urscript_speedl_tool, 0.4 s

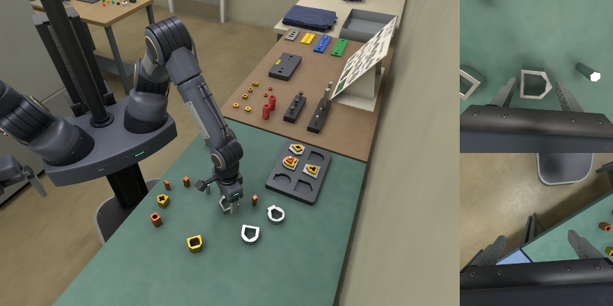R -511 567 379, 0 100 0, 83 0 55, 110. L -12 777 526, 0 100 1, -47 0 88, 70. Base. Camera 807, 0 72 69, 100 1 0

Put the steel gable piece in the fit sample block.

speedl(in_tool([0.000, 0.000, 0.000, 0.00, 0.00, 0.00]), a=5) # right
rq_move(0) # right
speedl(in_tool([0.000, 0.001, 0.002, 0.02, 0.01, 0.01]), a=5) # left
rq_move(149) # left
set_base([0.000, 0.000, 0.000])
